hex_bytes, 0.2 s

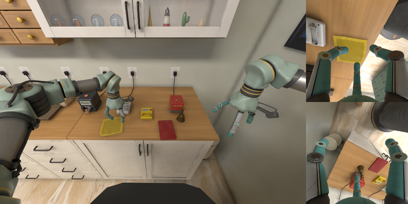R 350 379 335, 0 100 0, -100 0 1, 142, tips 0 -82 147, 71 41 147, -71 41 147. L -212 487 465, -6 100 -2, 74 3 -67, 56, tips 0 44 147, 28 -17 147, -28 -16 147. Camera 593, 0 63 78, 100 0 0

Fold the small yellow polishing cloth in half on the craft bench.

7FB80180280080080000080080080080080080080080080087A79F85F7FC7F5892AFD8007A28017E6812801817811801
